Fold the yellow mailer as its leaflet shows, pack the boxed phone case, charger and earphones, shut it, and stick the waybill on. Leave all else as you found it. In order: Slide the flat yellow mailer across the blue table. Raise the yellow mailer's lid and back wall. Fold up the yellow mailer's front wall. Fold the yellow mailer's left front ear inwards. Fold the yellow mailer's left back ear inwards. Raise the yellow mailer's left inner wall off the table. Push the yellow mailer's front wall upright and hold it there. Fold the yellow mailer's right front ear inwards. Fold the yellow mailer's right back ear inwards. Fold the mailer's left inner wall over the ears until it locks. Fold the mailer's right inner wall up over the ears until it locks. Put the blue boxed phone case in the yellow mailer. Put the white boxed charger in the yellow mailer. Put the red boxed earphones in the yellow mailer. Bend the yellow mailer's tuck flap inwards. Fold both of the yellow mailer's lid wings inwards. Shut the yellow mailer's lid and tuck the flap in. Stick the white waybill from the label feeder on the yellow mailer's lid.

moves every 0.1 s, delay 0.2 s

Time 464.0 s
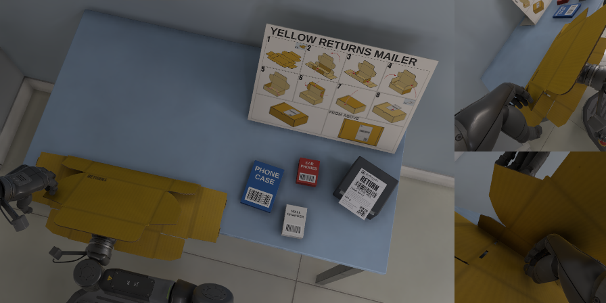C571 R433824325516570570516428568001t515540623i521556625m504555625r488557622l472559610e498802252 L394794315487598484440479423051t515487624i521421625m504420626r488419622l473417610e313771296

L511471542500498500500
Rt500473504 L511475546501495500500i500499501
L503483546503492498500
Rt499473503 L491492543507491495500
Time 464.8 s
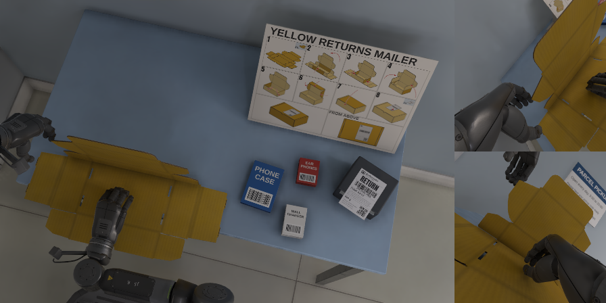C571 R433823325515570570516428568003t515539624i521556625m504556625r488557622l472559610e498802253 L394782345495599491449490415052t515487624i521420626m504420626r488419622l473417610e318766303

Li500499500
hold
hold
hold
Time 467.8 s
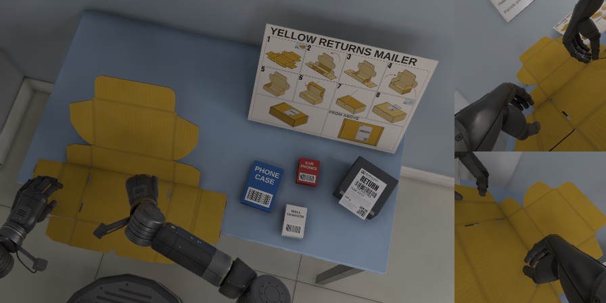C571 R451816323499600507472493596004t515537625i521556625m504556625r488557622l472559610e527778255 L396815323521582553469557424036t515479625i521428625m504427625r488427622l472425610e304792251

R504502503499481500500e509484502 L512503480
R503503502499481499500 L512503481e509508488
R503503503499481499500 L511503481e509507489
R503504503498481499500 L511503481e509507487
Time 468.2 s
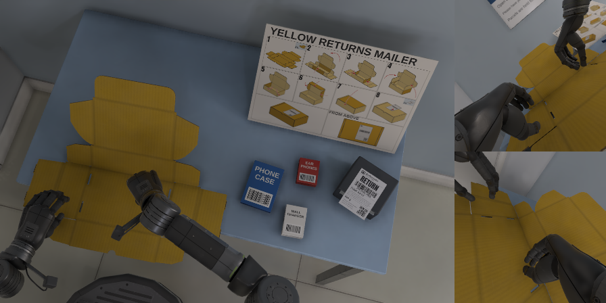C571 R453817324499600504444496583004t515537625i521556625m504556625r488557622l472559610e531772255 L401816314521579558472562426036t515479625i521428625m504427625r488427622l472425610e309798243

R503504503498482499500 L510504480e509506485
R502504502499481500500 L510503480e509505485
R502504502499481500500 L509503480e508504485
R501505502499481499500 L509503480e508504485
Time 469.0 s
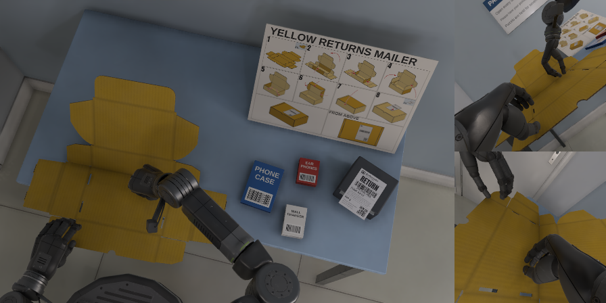C571 R455821326500600500409500541004t515537625i521556625m504556625r488557622l472559610e530766261 L410819296521579558472562426036t515479625i521428625m504427625r488427622l472425610e315802230

hold
hold
hold
hold
hold
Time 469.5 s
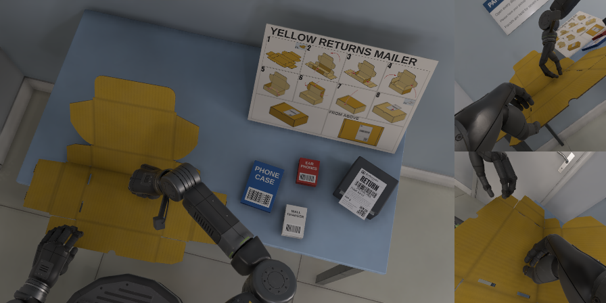C571 R455822326500600500405500532004t515537625i521556625m504556625r488557622l472559610e528767263 L411820293521579558472562426036t515479625i521428625m504427625r488427622l472425610e316802228

L499499501
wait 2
L500500500
hold
Le499500507
Le497500518
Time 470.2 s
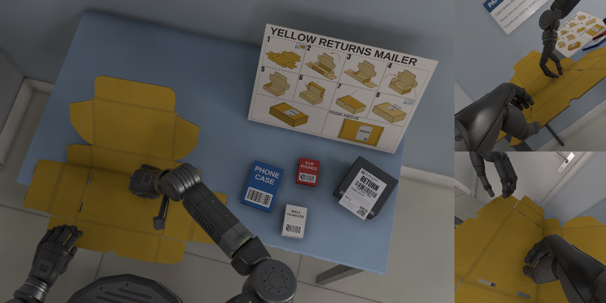C571 R455822326500600500405500532004t515537625i521556625m504556625r488557622l472559610e529767263 L410820293521579558472562426036t515479625i521428625m504427625r488427622l472425610e316802228

Le495499526
Le496499529
Le497498528
L502502497500498500500e502501517
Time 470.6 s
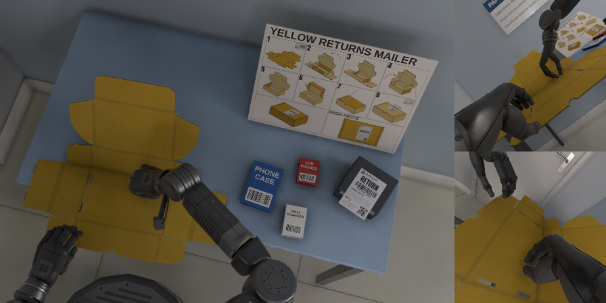C571 R455822326500600500405500532004t515537625i521556625m504556625r488557622l472559610e529766263 L410820293521579558472562427036t515479625i521428625m504427625r488427622l472425610e315802234

L504504492499497500500e508505505
L504507492499497500500e507505501
L502510497e503502505
L501508503e501500507
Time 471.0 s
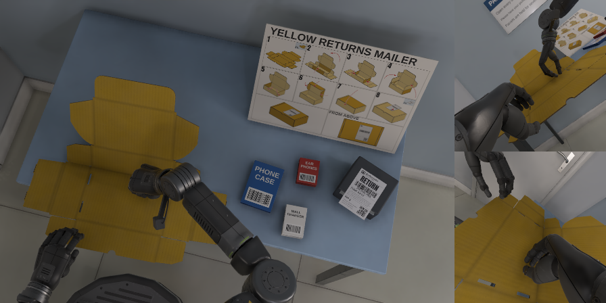C571 R455822326500600500405500532004t515537625i521556625m504556625r488557622l472559610e528766263 L411821291520579558474561425036t515479625i521428625m504427625r488427622l472425610e315803242

L500503506e500501506
L500500508
L500499510
L499499511
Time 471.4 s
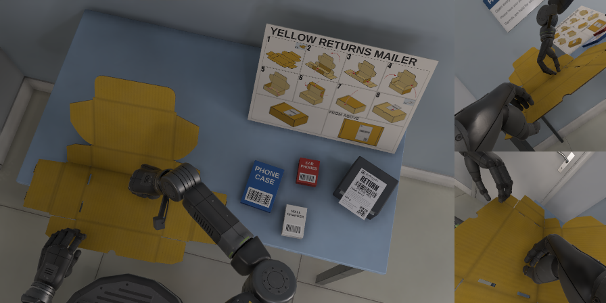C571 R455822326500600500405500532004t515537625i521556625m504556625r488557622l472559610e528766263 L412824292519579558475561425036t515479625i521428625m504427625r488427622l472425610e316803244

L499500511
L499500511
L499499511
L500499507
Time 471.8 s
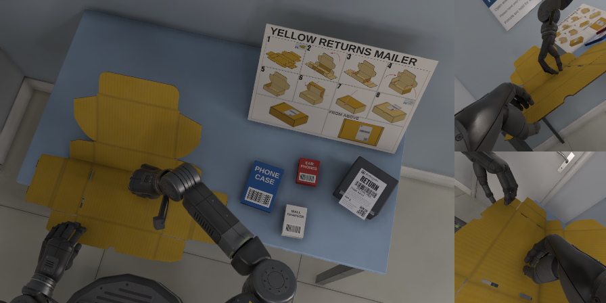C571 R455822326500600500405500532004t515537625i521556625m504556625r488557622l472559610e528766263 L411824297519579558475561425037t515479625i521428625m504427625r488427622l472425610e316803247

L500499503
hold
hold
hold
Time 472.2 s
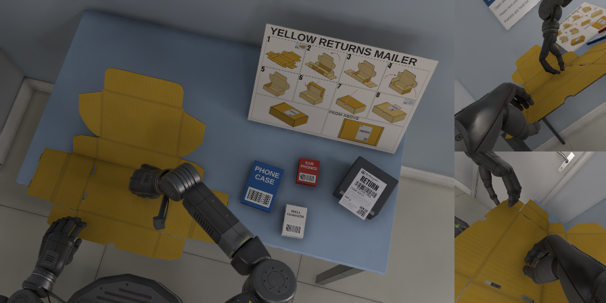C571 R455822326500600500405500532004t515537625i521556625m504556625r488557622l472559610e529766263 L411824300519579558475561425037t515479625i521428625m504427625r488427622l472425610e316803248

hold
R501500501500501500500t500496500i500505501m500505500r500504500l500504500 L500500496501504500500
R502500501t500490500i500510501m500510500r500509500l501507500 L500502493500507500500
R502501501500501500500t500485500i500515500m500513500r500514500l500513500 L500504493500505500500
R502501501500502500500t500482500i500517500m500517500r500517500l500513500 L502505496
Rt500481500i500518500m500518500r500519500l500516500 L504506499
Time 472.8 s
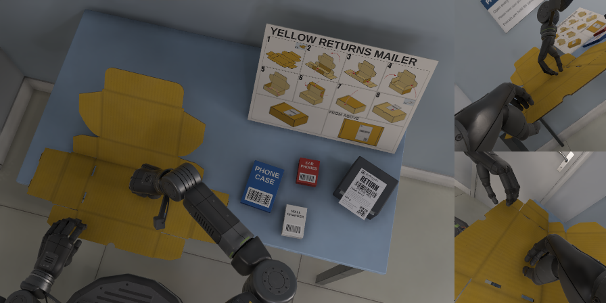C571 R455822326500600500405500532012t515534625i521561626m504561625r488561622l472562610e529767262 L411824298522579557471561427037t515479625i521428625m504427625r488427622l472425610e314801249

R502501501500501500500t500481500i500518500m500519500r500514500l500519499 L505505502
R501504501t500481500i500518500m500519500r500516500l501518498 L506503507
R500508500t500483500i500517500m500517500r500517500l500515496 L508500511
R499510500l500509497 L509498514e509504511
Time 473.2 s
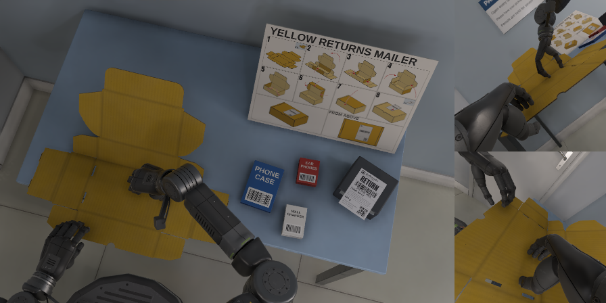C571 R456823326500600500406500534055t515512625i521582626m504582625r487582622l472582610e529767262 L413827297523579557470562427037t515479625i521428625m504427625r488427622l472425610e315802248

R500510500l500506497 L509497513
R500510499499500499500m500509500 L505486508
R501510499t500499499m500510500 L502474506499500500500
Rt500499499m500512501l499503499 L502470510497500501500
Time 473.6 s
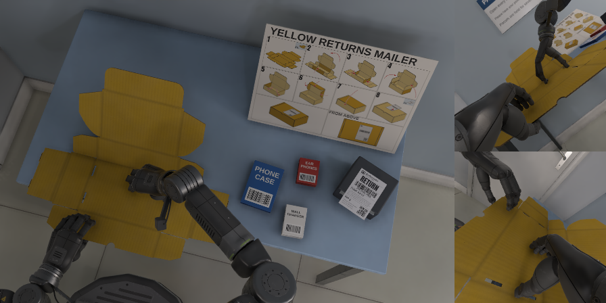C571 R456824327499600501406498535084t515496625i521599626m504592625r487598622l473596607e528768262 L416826302523579557470562427037t515480625i521428625m504427625r488427622l472425610e318804252

Rm499512501 L504471516494500502500t501496499e511503521
Ri500499499m499512501 L506474521491500503500t501494499e517503529
Rm499513501 L507479526489500504500t501492499e522502533
Rt500498500 L509485530488500505500t501490499e524500534
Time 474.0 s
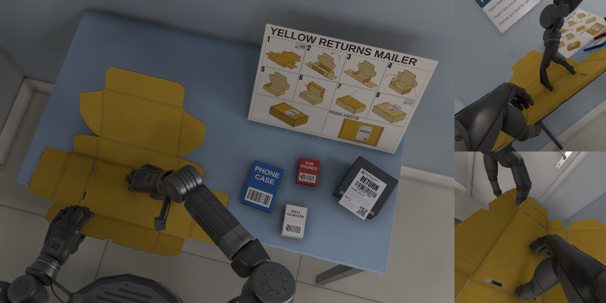C571 R456824327499600501406499535086t515496624i521599626m504594624r487599622l472598606e528768262 L417816306522582554469558425042t514484625i521428625m504427625r488427622l472425610e321805257

Rm500511501 L509491532488500505500t502489499e523498534
L509498533489500504500t503488498e521496531
Rt500497500m502503501 L509505532489500504500t504487498e518495526
Ri500500501m502500501 L507510527491500504500t504488498e514496519
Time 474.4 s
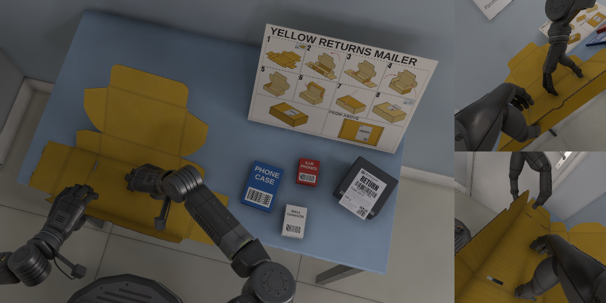C571 R456824327499600501406499535090t515496624i521598625m503604625r487599622l472599605e528768262 L420810317516591539465542416042t513485625i521428625m504427625r488427622l472425610e330805270

Rm502499501 L506512521493499503500t504490499e510497513
Rt500502500i500498501m502501500 L503510514495499502500
Rt501509501i500495501m501498501 L502507508
Rt501518501i500490501m501495501 Lt503496500
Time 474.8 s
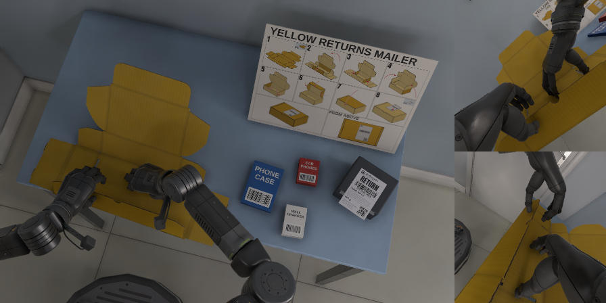C571 R456824327499600502406499535091t515496625i521599625m503605625r487599622l472599605e528768262 L423813327511596527463529412033t514476623i521428625m504427625r488427622l472425610e336803279

Rt501524501i500489501m501493501 L500502500t503497500
Rt501522501 L498495491504500498500t503498500
Rt501519501i500493501m501494501 L495490481508500497500t502499500
Rt501512501i500497501 L493490474510500496500t502500501
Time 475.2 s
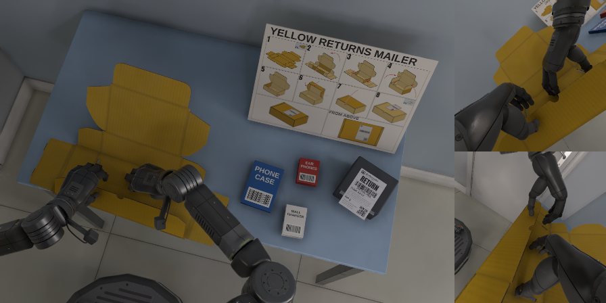C571 R456824327499600501406499535087t514498625i521594626m503606625r487599622l472599605e528768262 L423814328510596525463527411032t515474624i521428625m504427625r488427622l472425610e337802280

Rt501506500i500499500m501498500 L492494472510499496500t501501501
Rt501503500i500501500m501499500 L492500472510499496500
Rt501501500i500502499 L491505475508500497500t499501500
Rt501500500i500503499 L487512483501505500500t499502500e472491488
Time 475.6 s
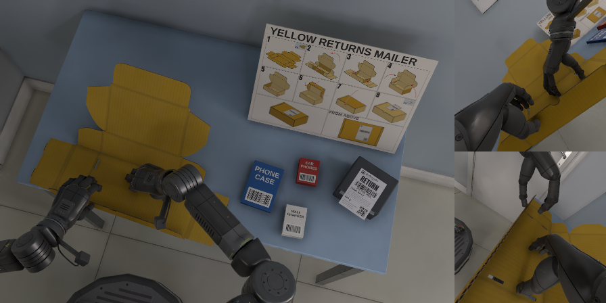C571 R456824327500600501406499535081t514502625i521592627m504603625r487599622l472599605e528768262 L421810318515591538465540416033t517476625i521428625m504427625r488427622l472425610e332805272

Rt501498500 L482516493494509504500t498503500e466479503
Rt501497500i500504500 L476515502490510506500e462471511
L473511507489510506500e461465514
Rt501497500 L472508510489510506500
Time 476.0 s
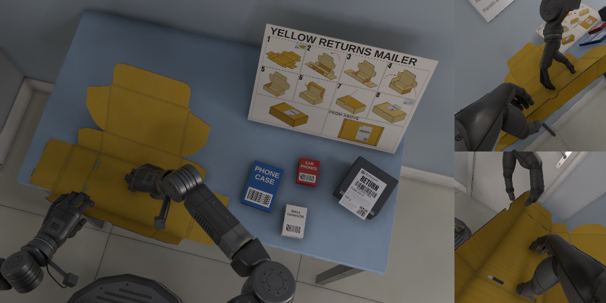C571 R456824327500600501406500535083t514501625i521595626m504602625r487599622l472599605e528768262 L416814311517590539460543419035t516478625i521428625m504427625r488427622l472425610e321801266

L472505511490511506500
Ri500501500 L471503512490511506500
L474502512490509506500
Rt501497500 L484501508493506504500
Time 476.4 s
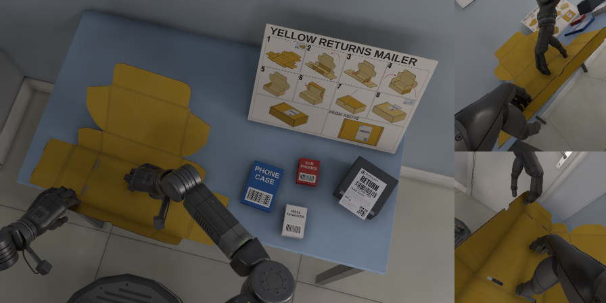C571 R455824327500600501406499535084t514499625i521597626m504601625r487599622l472599605e528768262 L403818314514596523444526421036t515479625i521428625m504427625r488427622l472425610e305785272

L495500503
Rt501498500
Rt501501500i500498500m500501501
Rt501504500i500496500
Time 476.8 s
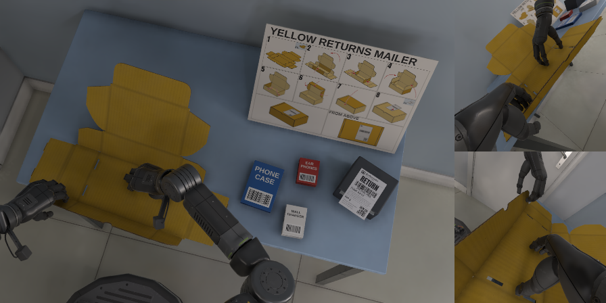C571 R455824327500600501406499535085t514499625i521598626m504600625r487599622l472599605e528768262 L396819317510599512436516425036t515479625i521427625m504427625r488427622l472425610e298774275

Rt501505500m500500501
Rt501504500 L502499500
Rt501501500i500501500
Rt501500500m500500501 L502500500
Rt501499500i500502500m500501500
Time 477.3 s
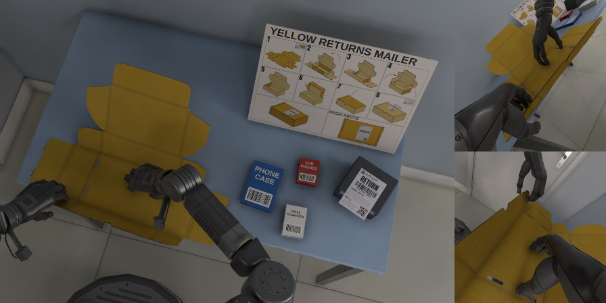C571 R456824327500600501406499535083t514500625i521594626m504601625r487599622l472599605e528768262 L396819316510599512436516425036t515479625i521427625m504427625r488427622l472425610e298774275

Rt501498500
Ri500502500
Rt501497500 L501497510501502498500
L501494527504506496500
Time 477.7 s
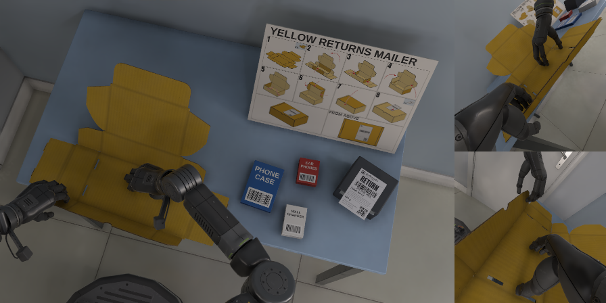C571 R455824327500600501406499535084t514500625i521596626m504601625r487599622l472599605e528768262 L396819316510599512436516425036t515479625i521427625m504427625r488427622l472425610e299775275

L505489537502504496500
L513485535496497499500
L523484527492492501500
L531486519490490501500e538517534
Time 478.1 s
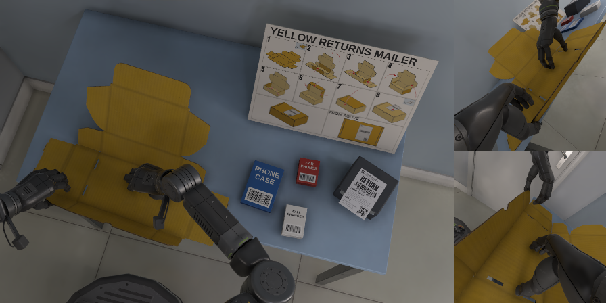C571 R455824327500600501406500535085t514499625i521597626m504601625r487599622l472599605e528768262 L397817323514598515433520429037t515479625i521427625m504427625r488427622l472425610e299772277

L535491509490489501500t500497499e542517531
L536498500490490501500
L534504492493492500500
L530510484496496500500
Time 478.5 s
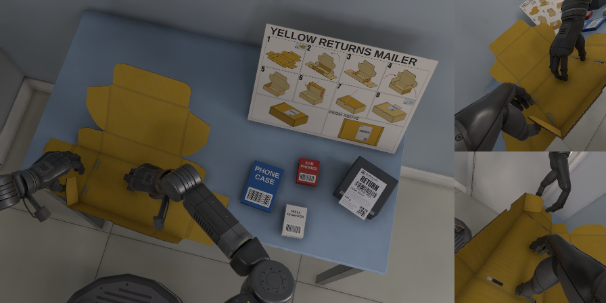C571 R455824327500600501406500535085t514499625i521597626m504600624r487599622l472599605e528768262 L408811333512599503443509418038t514481625i521427625m504427625r488427622l472425610e314779291

L522511482t501498500
Rm500502501 L513509485
L501501496t502500500
L487491514
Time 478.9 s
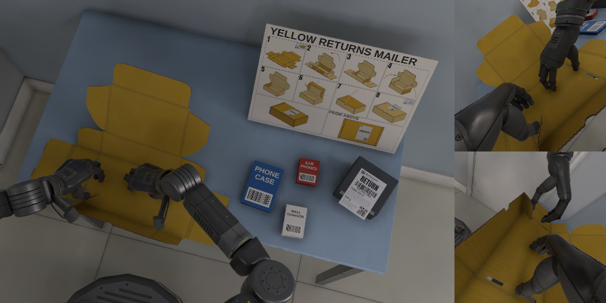C571 R455824327500600501406500535085t514499625i521597626m504600624r487599622l472599605e528768262 L420814328512599496449503414036t514478624i521427625m504427625r488427622l472425610e326786294

L474486522503502500500
Rt501498500 L465489517506506500500t500502500
Ri500499500 L462497514506506500500
L462506519502501499500
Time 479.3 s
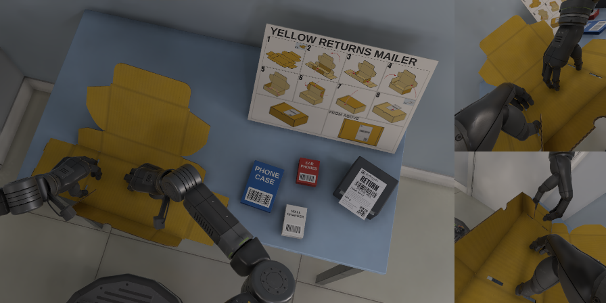C571 R455824327500600501406500535085t515499625i521598626m504601625r487599622l472599605e528768262 L416812331512599498448505415035t516477624i521427625m504427625r488427622l472425610e322783294

Rt501500500m500501501 L466510527498497499500
Rt501501500i500499500 L471511534497496499500
L479509539498497499500e496491504
L487508543498496499500e505495511
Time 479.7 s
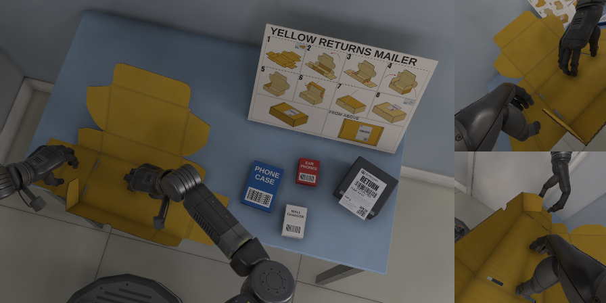C571 R455824327500600501406500535084t514500625i521597626m504600625r487599622l472599605e528768262 L400814339513599501446508417036t516479624i521427625m504427625r488427622l472425610e309776288

Rt501500500 L496507545497496499500
Rt501499500i500501500 L505506545497496499500
Rt501498500 L517506536498496499500
L530507520498496499500
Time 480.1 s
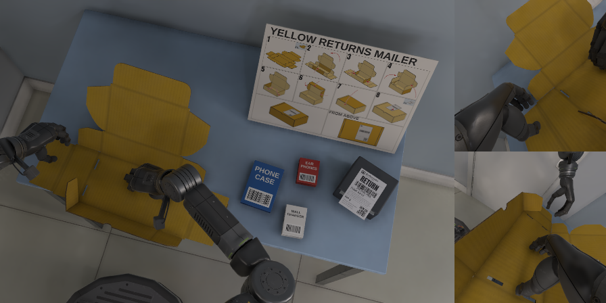C571 R455824327500600501406499535084t514500625i521596626m504601625r487599622l472599605e528768262 L394817357515599498450506413036t516479624i521427625m504427625r488427622l472425610e311774292

L529503503499497499500
Rt500499500 L515494492
Rt500501500i500499500 L502486481501499502500
Rt500502500 L501481473502500504500
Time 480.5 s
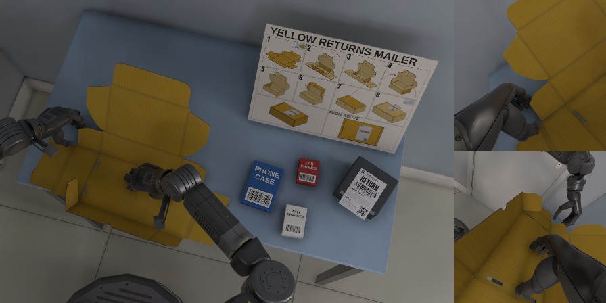C571 R455824327500600501406499535084t515499625i521597626m504600625r487599622l472599605e528768262 L404820367517598495455503411036t516479624i521427625m504427625r488427622l472425610e323778299

Ri500498500 L508480469503500506500
Ri500499500 L518482468504500508500
Rt501500500i501500500 L527488473504500508500
Rt501499500i500502500 L534494479503500507500
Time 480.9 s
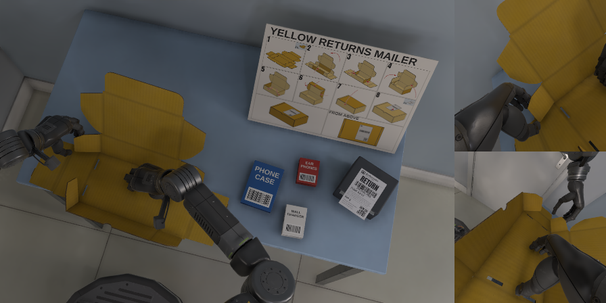C571 R455824327500600501406499535084t514499625i521596626m504600625r487599622l472599605e528768262 L405813357512599498455504411037t516479624i521427625m504427625r488427622l472425610e320777297

Rt501498500m500501500 L538502486502500505500
L537508494i501501500e534507511
L531511500
Rt501497500m500502501 L520510504
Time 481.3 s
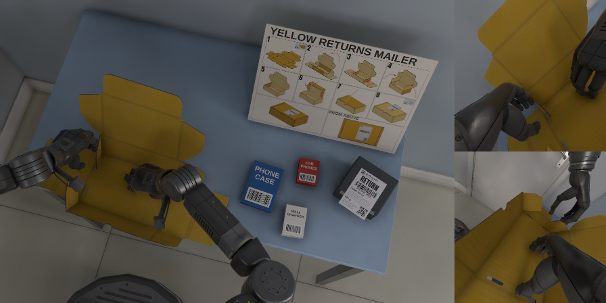C571 R455824327500600501406499535084t514500625i521596626m504601625r487599622l472599605e528768262 L415810348503600503456504411037t516479624i521427625m504427625r488427622l472425610e331780302

Rt500498500 L502503502
Rt500499500 L481490498
Rt500502500i500498500m500501501 L465486500499500499500
Rt500505500i500497500m500500501 L459491507498501497500i499499500
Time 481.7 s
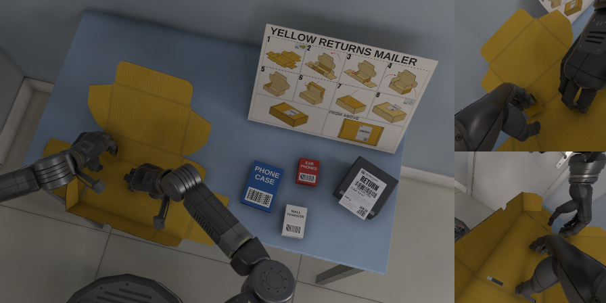C571 R455824327500600501406500535084t515500626i521597626m504601625r487599622l472599605e528768262 L425814348501600504455504411036t516479624i522428625m504427625r488427622l472425610e338782304

Ri500497500 L467496510498501497500
Rt501504500 L484498506499500498500
Rt501502500i500501500 L497499502
Rt501500500
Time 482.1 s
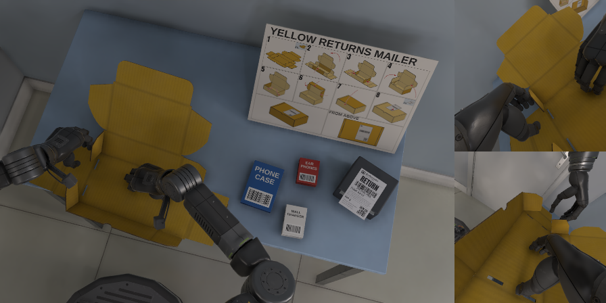C571 R456824327500600501406500535083t514500625i521595626m504601625r487599622l472599605e528768262 L412810349504600502455504411036t516479624i521428625m504427625r488427622l472425610e325778300

Rt501499500i500502500m500501500
Rt501498500i500502500
hold
Rt501498500 L500500500
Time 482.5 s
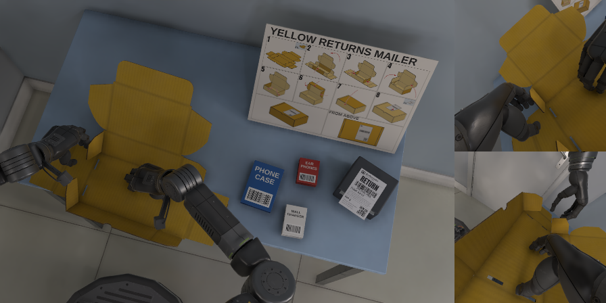C571 R456824327500600501406499535083t515500625i521596626m504601625r487599622l472599605e528768262 L410810350505600501455504411036t516479624i521428625m504427625r488427622l472425610e324778299

Rt500497500
Ri500501500
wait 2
Rt501500500i500499500m500501501 L491500505496499502500
Rt501501500i500498500 L481500511493498504500
